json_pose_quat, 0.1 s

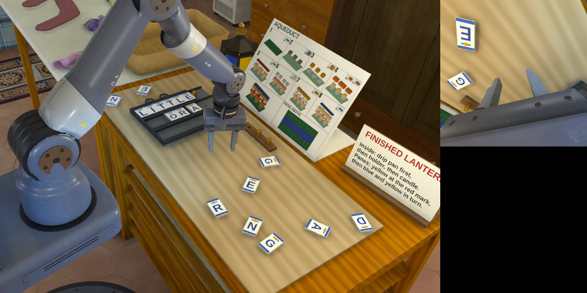R 525 -49 74, -1 0 -100, -81 59 1, 51. Base. Camera -189 -713 878, 56 53 -64, 72 -69 6
{"arm": {"position": [0.525, -0.049, 0.074], "rotation": [0.005, 0.455, -0.891, -0.002], "gripper": 0.051}, "base": [0.000, 0.000, 0.000]}

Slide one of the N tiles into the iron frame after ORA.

{"arm": {"position": [0.503, -0.097, 0.075], "rotation": [0.005, 0.411, -0.911, -0.003]}}
